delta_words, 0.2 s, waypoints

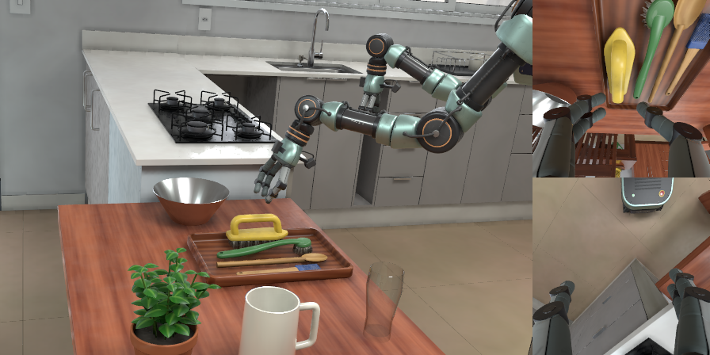R 367 468 2065, 0 100 0, -44 0 -90, 126, tips 0 -75 146, 12 74 147, -12 74 147. L 52 569 1597, -40 91 -14, 32 0 -95, 42, tips 0 30 145, 12 -29 147, -12 -29 147. Camera 721, 3 31 95, 100 -9 0

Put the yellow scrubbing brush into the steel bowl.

R right 0 L right 1 away 1 tipaway 1 ccw 1 tipright 1 close 1t500500500i500500500m500500500
